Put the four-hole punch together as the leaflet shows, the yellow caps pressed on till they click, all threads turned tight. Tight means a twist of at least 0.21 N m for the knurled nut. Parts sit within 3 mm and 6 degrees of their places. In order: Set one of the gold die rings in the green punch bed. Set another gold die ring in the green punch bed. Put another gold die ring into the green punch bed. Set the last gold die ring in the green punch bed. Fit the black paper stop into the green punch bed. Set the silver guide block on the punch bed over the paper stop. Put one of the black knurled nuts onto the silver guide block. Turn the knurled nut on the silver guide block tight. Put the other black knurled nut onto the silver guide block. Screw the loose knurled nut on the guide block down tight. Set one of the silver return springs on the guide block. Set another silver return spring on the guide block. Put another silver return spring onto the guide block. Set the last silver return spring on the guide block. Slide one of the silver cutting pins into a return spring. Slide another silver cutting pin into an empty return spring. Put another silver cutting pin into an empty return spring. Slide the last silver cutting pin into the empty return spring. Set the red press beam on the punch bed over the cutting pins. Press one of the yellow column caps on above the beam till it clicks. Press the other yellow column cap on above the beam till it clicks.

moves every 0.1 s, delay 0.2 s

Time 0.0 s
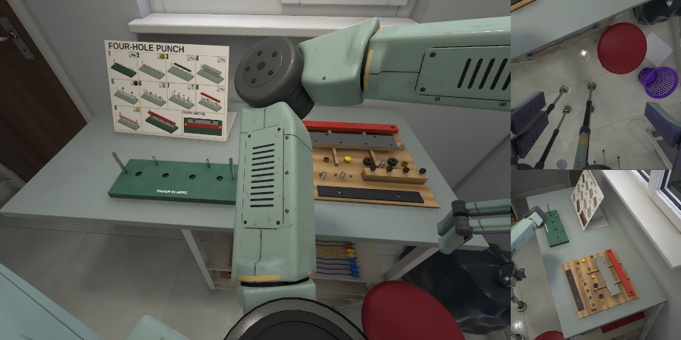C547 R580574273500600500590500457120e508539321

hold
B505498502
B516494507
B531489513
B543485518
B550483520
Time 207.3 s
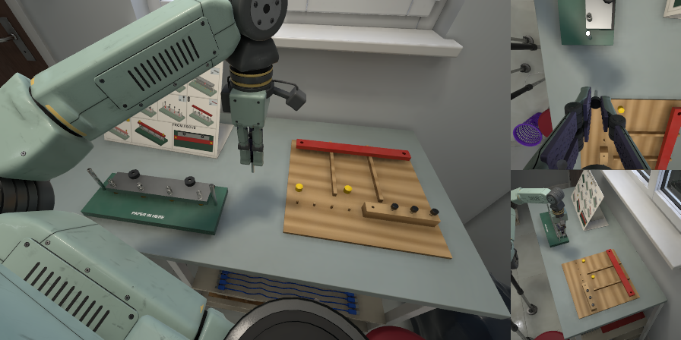C547 R493578328500600500516500599012e429546269

R452517503e490505469
R459526503e492505471
R470531502e493510481
R483528501e494513490
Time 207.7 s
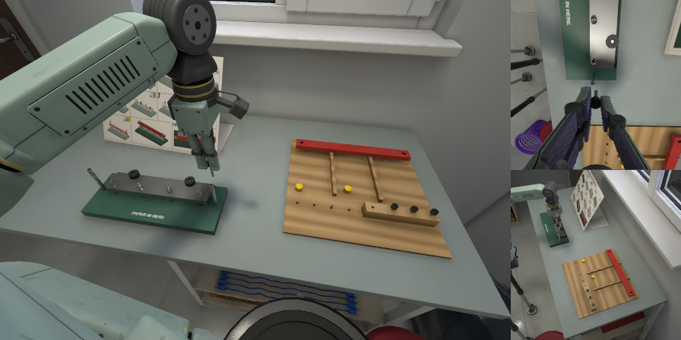C547 R470586329500600500516500599012e424548255

R493521500
R499510500
R501503500
hold
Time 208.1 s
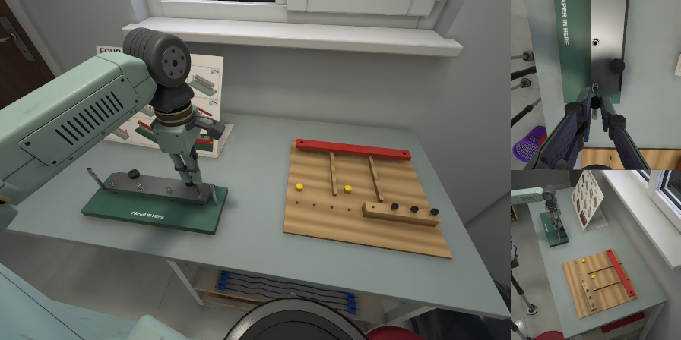C547 R465595329500600500516500599012e422552252

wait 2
R500500500
R500502500499500500500
R500504500
R500505500
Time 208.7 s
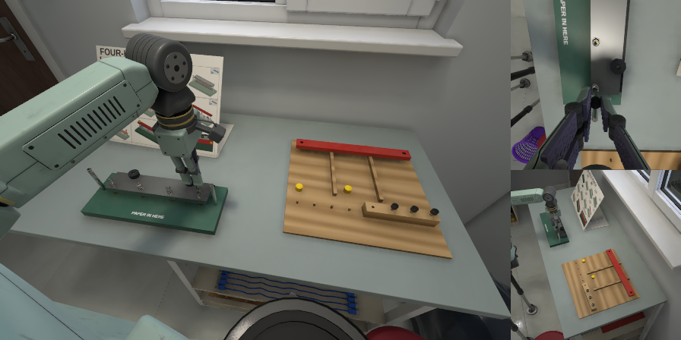C547 R465595329500600500516500599012e422552252

R500505500
R500505500
R500505500
R500505500
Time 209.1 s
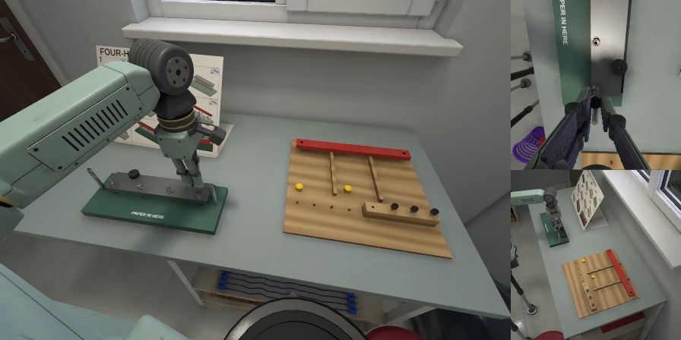C547 R465597329500600499516501599012e422553253

R500505500
R500505500
R500505500
R500505500
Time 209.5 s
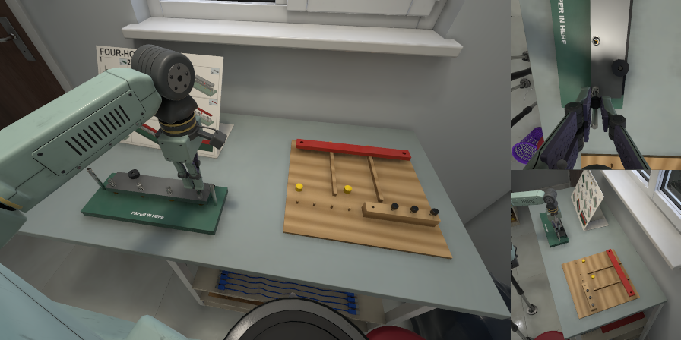C547 R466600329500600499516501599012e422555253

R500505500
R500505500
R500505500
R500505500
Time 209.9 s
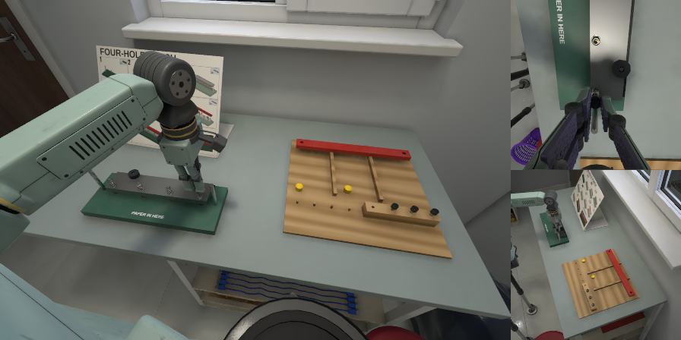C547 R466602329500600499516501599012e421556253

R500505500
R500505500
R500505500
R500505500
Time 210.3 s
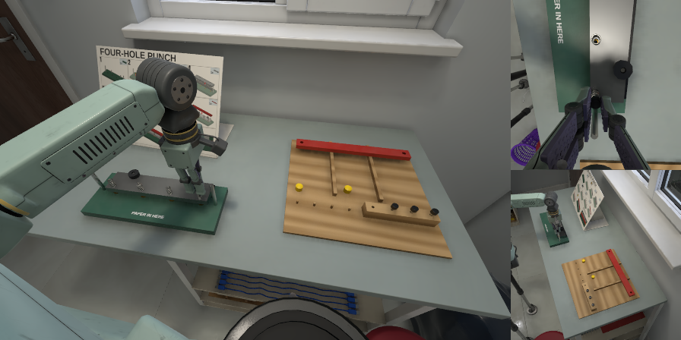C547 R466604329500600499516501599012e421557253

R500504500
hold
hold
hold
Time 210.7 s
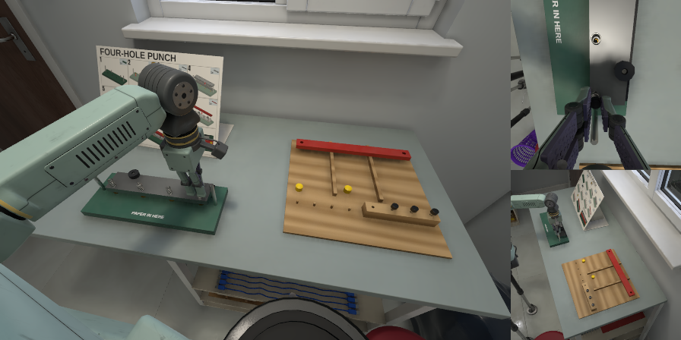C547 R466606329500600499516501599012e421558252

R500500500500500500512
hold
hold
hold
hold
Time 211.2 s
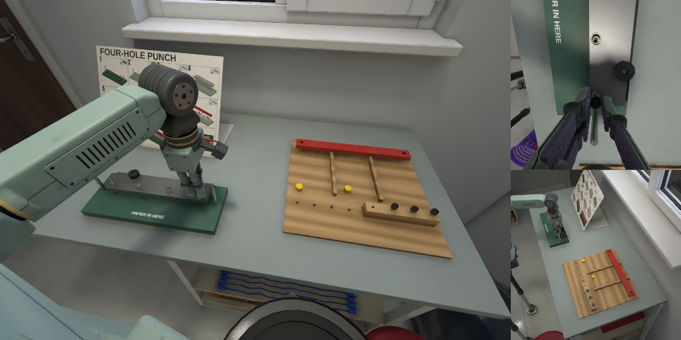C547 R465606329500600499516501599021e421558252

hold
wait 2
R500489500
R502477500
R510465500
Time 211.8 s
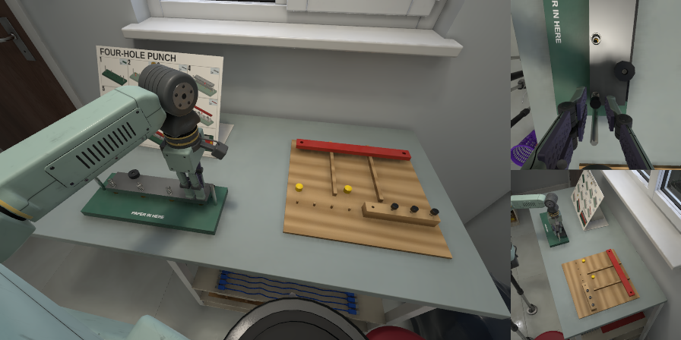C547 R466604329500600499516501599024e421557252

R521460499
R535466498
R546477497
R553488497
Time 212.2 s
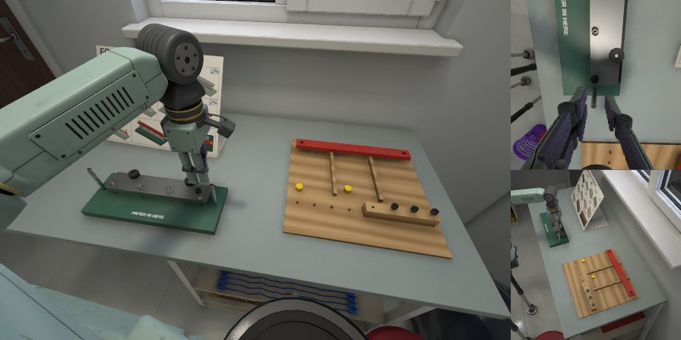C547 R477588329500600499516501599024e425548257

R555495496e512495535
R556499496e514497538
R555500497e517499541
R556500496e521500544
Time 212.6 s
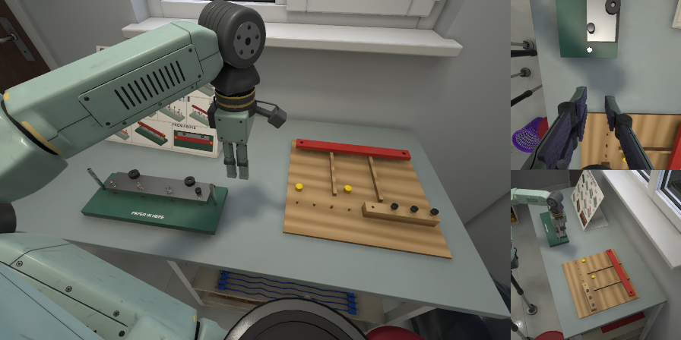C547 R498586327499600499516501599024e431543271

R555501497e524498542
R555500497e528501544
R556500496e533498542
R555501496e536490534
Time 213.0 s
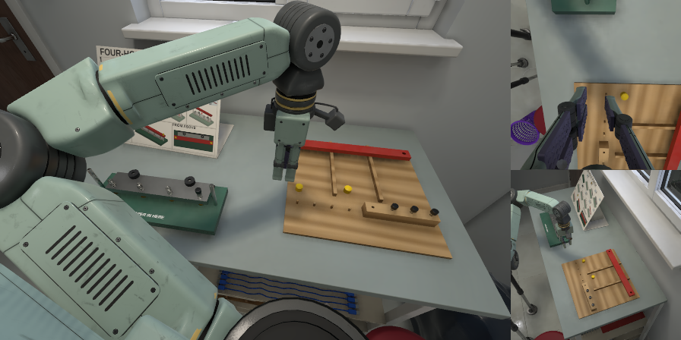C547 R525586325499600499516501599024e442542290

R555502496e539496536
R555503497e542504538
R554505498e544503534
R554507497501500499500e546509533
